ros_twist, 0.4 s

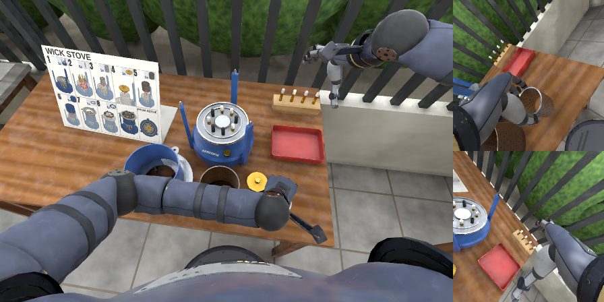R 529 -281 326, 0 0 -100, 99 13 0, 96, tips 15 -34 109, 21 126 110, 4 127 111, -13 128 107, -30 122 87. L 295 -176 109, 0 1 -100, -79 61 1, 41, tips 15 -8 125, 15 -83 125, 6 -45 62, -10 -43 56, -22 -42 51. Base. Head -5 60. Camera 117 -6 736, 50 -4 -87, -9 -100 0

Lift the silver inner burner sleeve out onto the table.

right_twist: {linear: {x: 0.000, y: 0.000, z: 0.000}, angular: {x: 0.00, y: 0.00, z: 0.00}}
right_gripper: {position: 0.096}
right_thumb: {thumb_x: 0.000, thumb_y: 0.000, thumb_z: 0.000}
right_index: {index_x: 0.000, index_y: 0.000, index_z: 0.000}
right_middle: {middle_x: 0.000, middle_y: 0.000, middle_z: 0.000}
right_ring: {ring_x: 0.000, ring_y: 0.000, ring_z: 0.000}
right_little: {little_x: 0.000, little_y: 0.000, little_z: 0.000}
left_twist: {linear: {x: 0.000, y: -0.001, z: -0.029}, angular: {x: 0.00, y: 0.00, z: 0.00}}
left_gripper: {position: 0.026}
left_thumb: {thumb_x: 0.000, thumb_y: 0.000, thumb_z: 0.000}
left_index: {index_x: 0.000, index_y: 0.000, index_z: 0.000}
left_middle: {middle_x: 0.000, middle_y: 0.000, middle_z: 0.000}
left_ring: {ring_x: 0.000, ring_y: 0.000, ring_z: 0.000}
left_little: {little_x: 0.000, little_y: 0.000, little_z: 0.000}
cmd_vel: {linear: {x: 0.000, y: 0.000}, angular: {z: 0.000}}
head: {pan: 0.00, tilt: 0.00}
